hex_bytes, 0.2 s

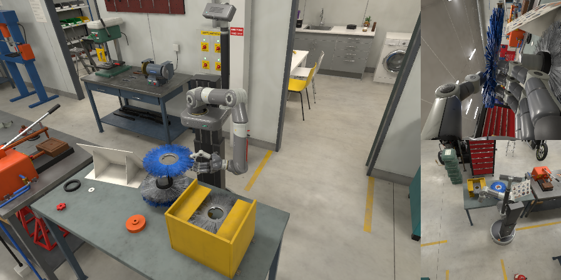R -147 922 1202, -98 -19 4, -19 98 1, 16, tips 0 -21 176, 30 19 177, 0 18 177, -30 19 176. Base. Camera 1192, -2 55 84, 100 4 0

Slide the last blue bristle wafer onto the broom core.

74C87996D7F889A7F0FED800800800800800800800800800800800800800800800
